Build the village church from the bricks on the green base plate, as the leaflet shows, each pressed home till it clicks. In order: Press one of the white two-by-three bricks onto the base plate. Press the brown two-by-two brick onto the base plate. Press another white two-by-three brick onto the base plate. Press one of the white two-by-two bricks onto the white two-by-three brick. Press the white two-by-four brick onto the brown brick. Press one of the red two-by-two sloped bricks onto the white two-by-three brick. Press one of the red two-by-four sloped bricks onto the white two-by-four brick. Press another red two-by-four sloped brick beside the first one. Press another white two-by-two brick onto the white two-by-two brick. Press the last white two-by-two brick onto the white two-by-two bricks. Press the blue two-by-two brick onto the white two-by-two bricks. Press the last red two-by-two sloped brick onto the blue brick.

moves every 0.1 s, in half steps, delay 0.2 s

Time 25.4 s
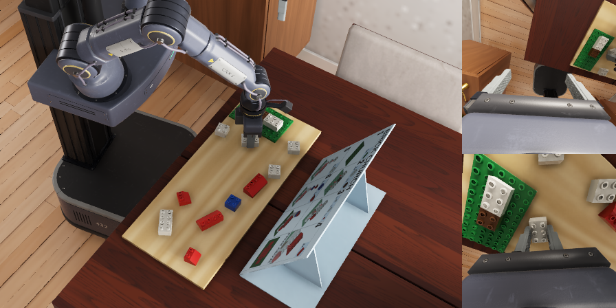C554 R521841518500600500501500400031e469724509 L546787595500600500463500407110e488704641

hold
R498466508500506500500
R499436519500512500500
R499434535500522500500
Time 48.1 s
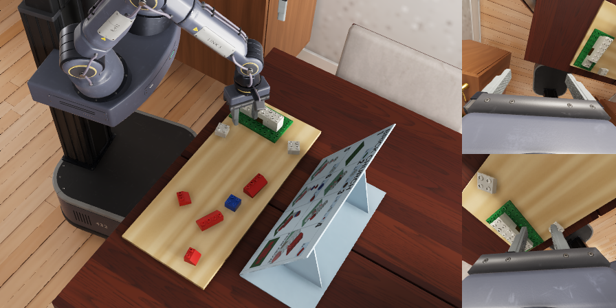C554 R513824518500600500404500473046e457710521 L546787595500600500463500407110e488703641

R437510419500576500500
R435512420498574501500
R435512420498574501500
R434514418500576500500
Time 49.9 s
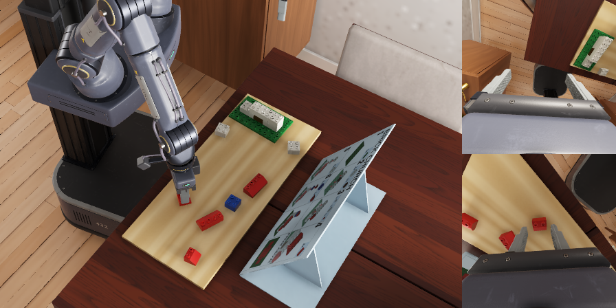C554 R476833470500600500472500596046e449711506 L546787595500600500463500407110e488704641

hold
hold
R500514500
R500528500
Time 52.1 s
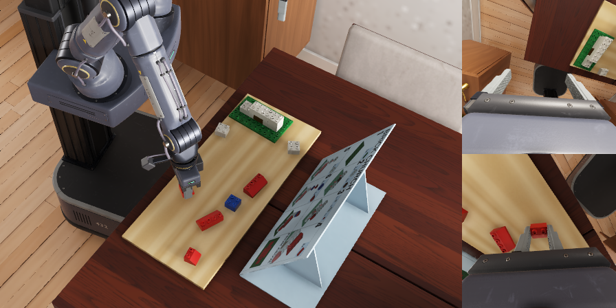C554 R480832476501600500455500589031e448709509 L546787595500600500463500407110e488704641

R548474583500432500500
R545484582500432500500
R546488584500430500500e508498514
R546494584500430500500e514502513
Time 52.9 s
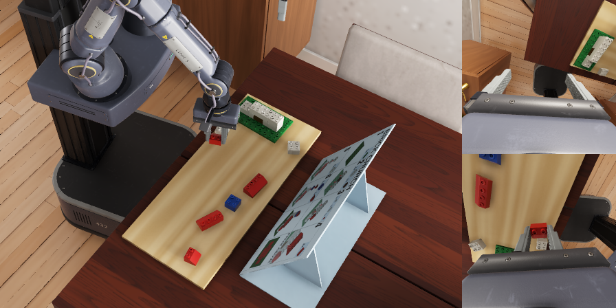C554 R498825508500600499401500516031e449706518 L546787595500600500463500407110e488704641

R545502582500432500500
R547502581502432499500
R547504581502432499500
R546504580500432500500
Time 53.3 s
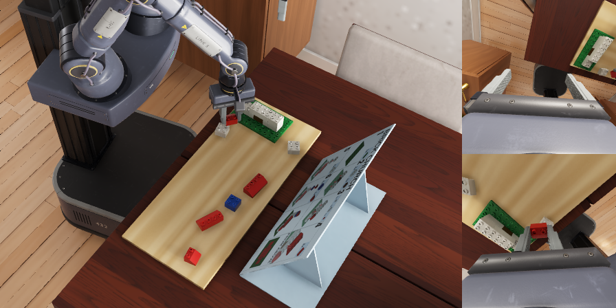C554 R508826526500600500406500466031e455708522 L546787595500600500463500407110e488704641

R543504579500434500500
R533504562500450500500
R521504541500466500500
R510502517502484499500
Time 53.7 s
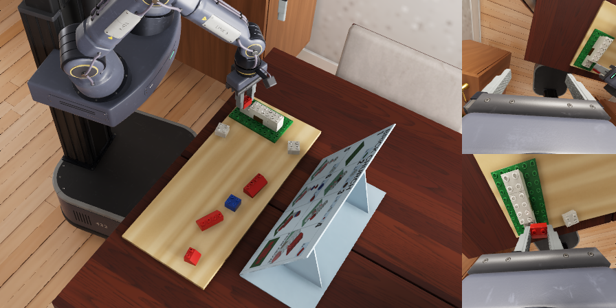C554 R518827542500600500432499426031e463713527 L546787595500600500463500407110e488704641

hold
hold
R497498499
hold
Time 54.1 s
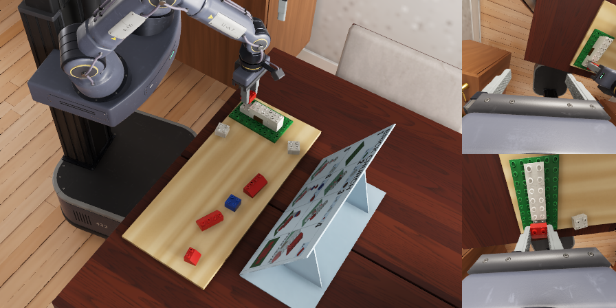C554 R520827546500600500441500420031e466715528 L546787595500600500463500407110e488704641

hold
hold
R496498498
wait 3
R498512501
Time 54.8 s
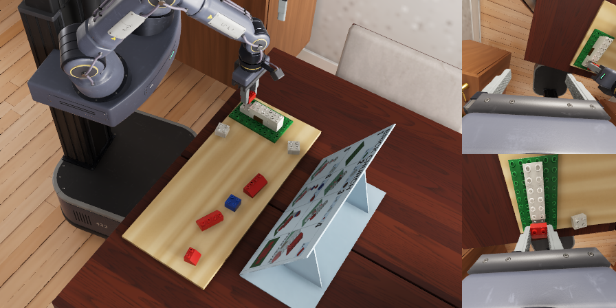C554 R520827546500600500440500420031e466714528 L546787595500600500463500407110e488704641

R500524500
R499532498
R501528497
R497520499
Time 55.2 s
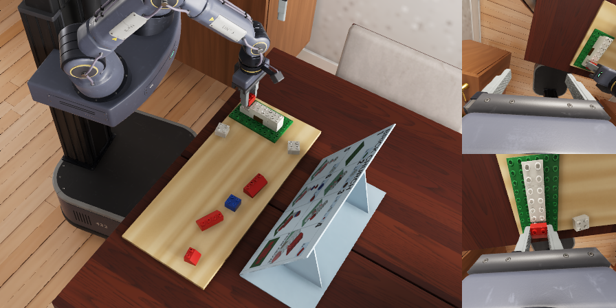C554 R520831546500600500440500420031e467716528 L546787595500600500463500407110e488704641

R498510501
R497504499
R499502498
R500500500
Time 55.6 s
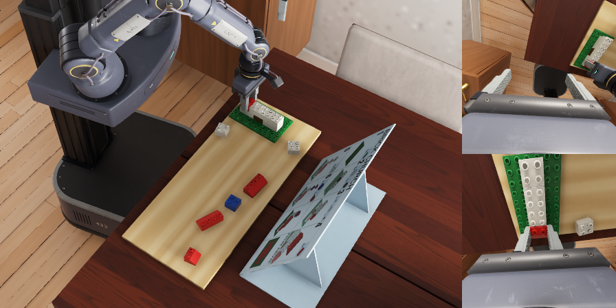C554 R520834545500600500440500420031e470718529 L546787595500600500463500407110e488704641

hold
R500502500
R498506501
R498512501
R497518499
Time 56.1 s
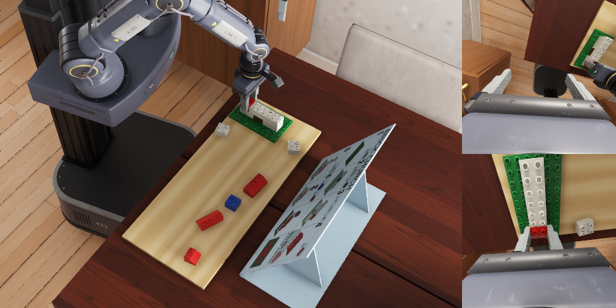C554 R520835545499600500440500420031e470718529 L546787595500600500463500407110e488704641

R497518499
hold
hold
R497506499500500500510
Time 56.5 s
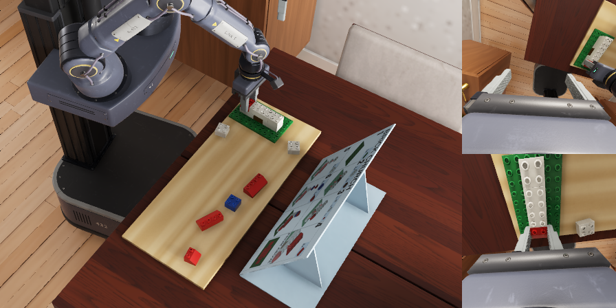C554 R520835545500600500440500420031e471719529 L546787595500600500463500407110e488703641

R498500501500500500514
hold
hold
hold
R497500499
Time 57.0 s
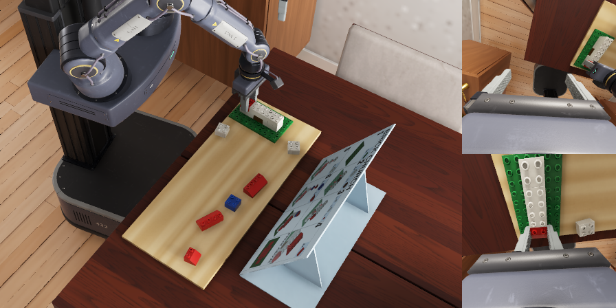C554 R520835545500600500440500420031e470718529 L547787595500600500463500407110e488704641

hold
R499492498
R500470500
R498446497500500500535
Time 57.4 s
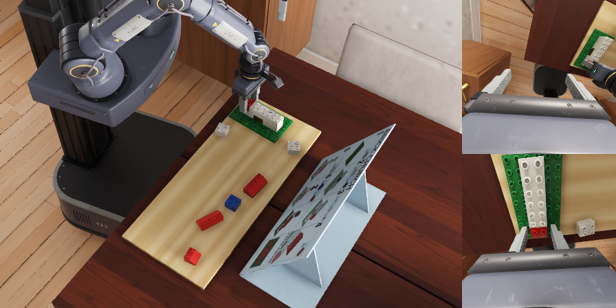C554 R520835545500600500440500420045e470718529 L546787595500600500463500407110e488704641

R490446474500502500500
R481462444500506500500
R473476414500510500500
R469486398500512500500
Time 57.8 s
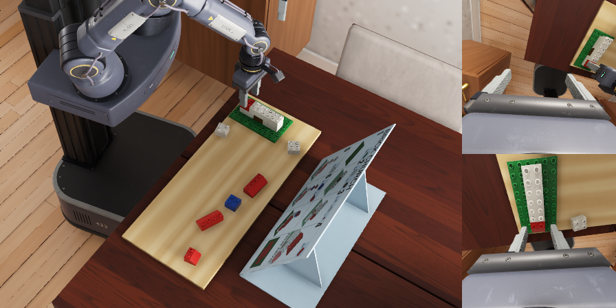C554 R520827544500600500440500420053e465714527 L546787595500600500463500407110e488703641

R469494393500514500500
R466500393500514500500
R467506390498514501500
R467508390498512501500
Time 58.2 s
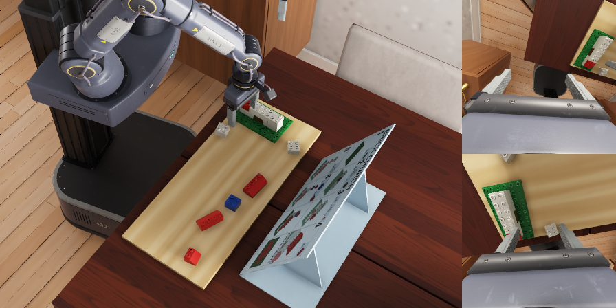C554 R514824524500600500434500425080e458711517 L546787595500600500463500407110e488704641

R468510392500512500500
R469510393500512500500
R469512393499512498500
R468514392499514498500
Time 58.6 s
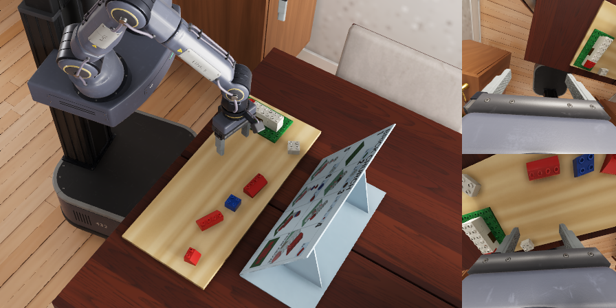C554 R507825500500600500427500432080e452712508 L546787595500600500463500407110e488704641

R467516390500514500500
R467514390500514500500
R469514393500512500500
R470516400498512501500
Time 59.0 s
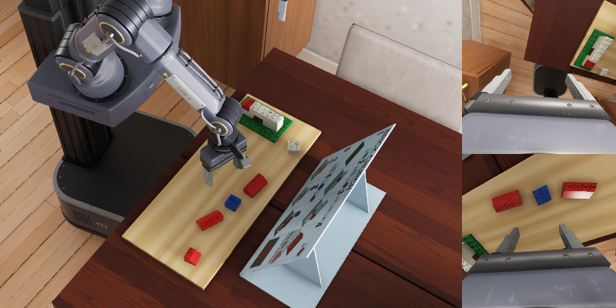C554 R501829477500600500421500439080e449715498 L546787595500600500463500407110e488704641

R476516422498510501500e494528462
R483514447499506498500
R491508475
hold
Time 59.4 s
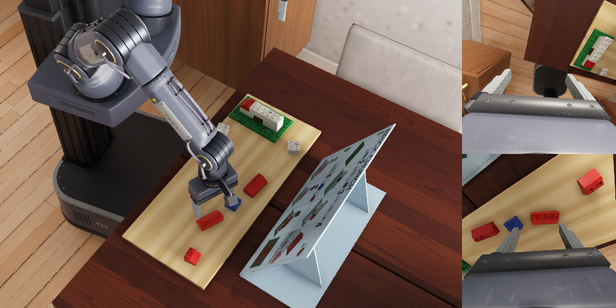C554 R495832457499600500416500446080e448720490 L546787595500600500463500407110e488704641

hold
hold
hold
hold
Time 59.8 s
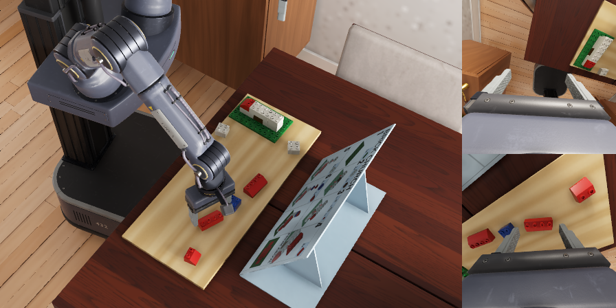C554 R494833454500600500415500447080e447722488 L546787595500600500463500407110e488704641

R499498503
R502498503
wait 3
R498512501
R498526501500502500500
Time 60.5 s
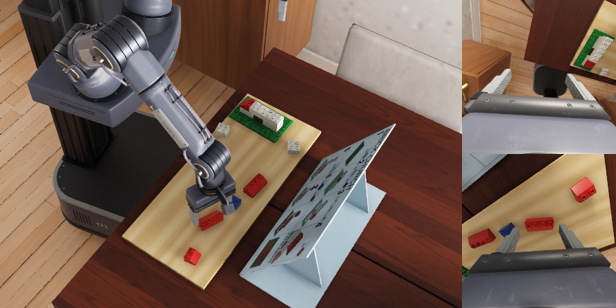C554 R495833454500600500415500447080e447722488 L546787595500600500463500407110e488704641

R498534501
R498530501500500500492
R498520501
R497512502
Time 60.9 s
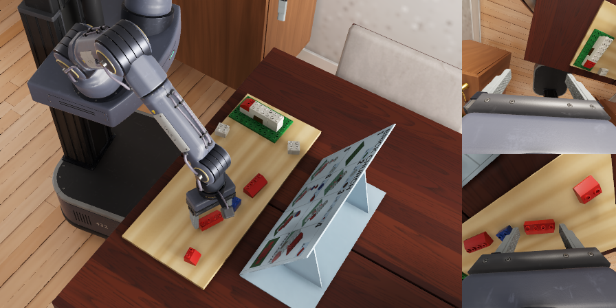C554 R495838454500600500415500448080e449724486 L546787595500600500463500407110e488704641

hold
hold
R501498502500500500460
R501498502500500500460
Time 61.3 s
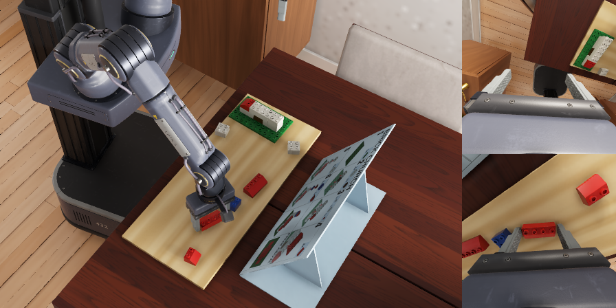C554 R494841454500600500415500447072e450726486 L546787595500600500463500407110e488704641

R499498503500500500490
R498498501500500500490
R498498501500500500490
hold
hold
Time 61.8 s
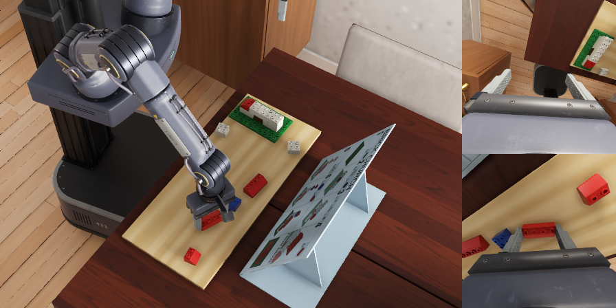C554 R494841454500600500415500447063e450726486 L546787595500600500463500407110e488704641

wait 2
R505464516499490498500
R514434536499476498500
R525432567498458501500
R533450589499442503500
R539464600501432502500
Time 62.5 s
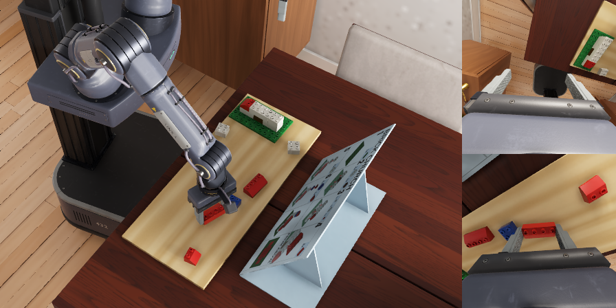C554 R496834457501600500420501441063e448722488 L546787595500600500463500407110e488704641

R541474603502430499500
R538484603500432500500
R539488604500430500500
R539494600501432502500
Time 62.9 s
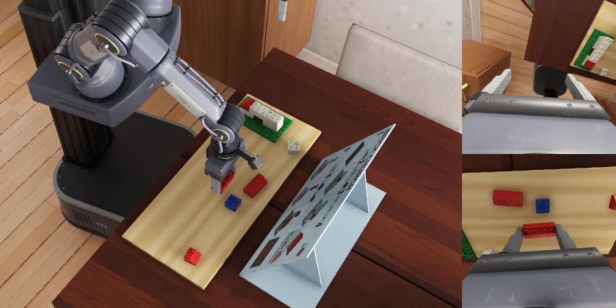C554 R504826477500600500454500411063e447716495 L546787595500600500463500407110e488704641

R540496602503432501500
R540498602502432499500
R538500603502432499500
R538502603500432500500
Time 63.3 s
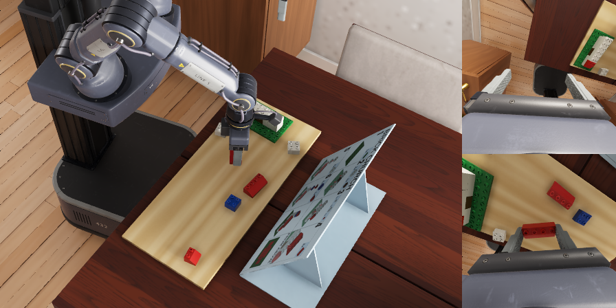C554 R512825498499600500503500400063e452716500 L546787595500600500463500407110e488704641

R541502603500430500500
R540502602500432500500
R537504596502434499500
R528504574502450499500
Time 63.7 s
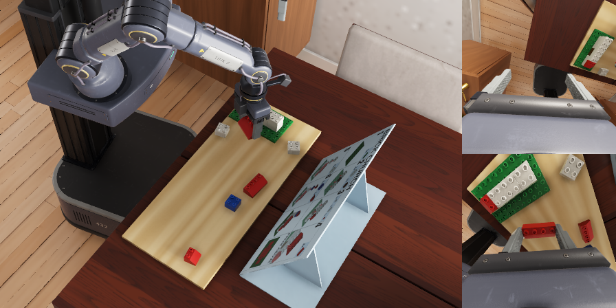C554 R521825520499600500551500414063e461719505 L546787595500600500463500407110e488704641

R517504546501468497500
R506502522
R500500507500496500500
hold
